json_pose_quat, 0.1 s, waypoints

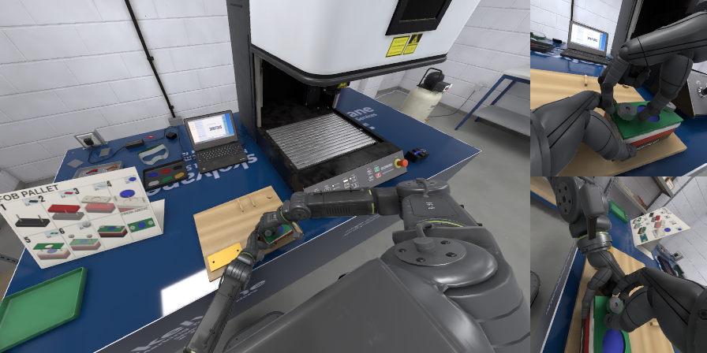R 388 -178 82, 0 1 -100, 48 88 1, 32, tips 12 17 104, 20 61 106, 5 62 105, -8 34 55, -18 33 50. L 390 -182 40, 0 -84 -55, -100 0 0, 54, tips 12 -7 104, 20 -73 105, 5 -72 105, -9 -36 47, -18 -35 42. Base. Head -26 47. Camera 125 -37 723, 61 -30 -73, -44 -90 0
{"right": {"position": [0.388, -0.178, 0.082], "rotation": [0.001, 0.249, 0.968, 0.003], "gripper": 0.032, "thumb": [0.012, 0.017, 0.104], "index": [0.020, 0.061, 0.106], "middle": [0.005, 0.062, 0.105], "ring": [-0.008, 0.034, 0.055], "little": [-0.018, 0.033, 0.050]}, "left": {"position": [0.390, -0.182, 0.040], "rotation": [0.338, 0.623, -0.620, 0.336], "gripper": 0.054, "thumb": [0.012, -0.007, 0.104], "index": [0.020, -0.073, 0.105], "middle": [0.005, -0.072, 0.105], "ring": [-0.009, -0.036, 0.047], "little": [-0.018, -0.035, 0.042]}, "base": [0.000, 0.000, 0.000], "head": [-0.453, 0.821]}

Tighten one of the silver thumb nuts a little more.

{"right": {"position": [0.388, -0.179, 0.083], "rotation": [-0.001, 0.255, 0.967, 0.001], "thumb": [0.013, 0.017, 0.104], "index": [0.020, 0.062, 0.105], "little": [-0.017, 0.033, 0.049]}, "left": {"position": [0.389, -0.181, 0.041], "rotation": [0.339, 0.622, -0.621, 0.334], "gripper": 0.038, "thumb": [0.013, -0.035, 0.099], "index": [0.019, -0.058, 0.104], "middle": [0.006, -0.057, 0.102], "ring": [-0.008, -0.036, 0.047], "little": [-0.018, -0.035, 0.043]}, "head": [-0.457, 0.813]}
